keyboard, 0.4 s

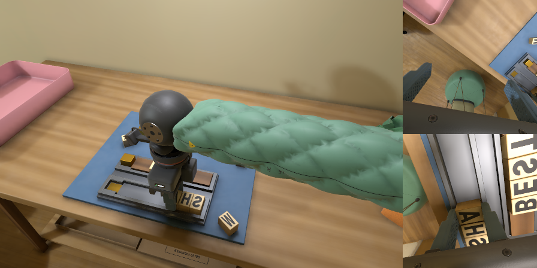R -52 458 322, 0 100 0, 27 0 96, 35. L -436 179 422, 0 100 0, 99 0 15, 110. Camera 1305, 1 66 75, 100 -1 0

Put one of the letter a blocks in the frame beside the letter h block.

R> d1 r2 w1 z12
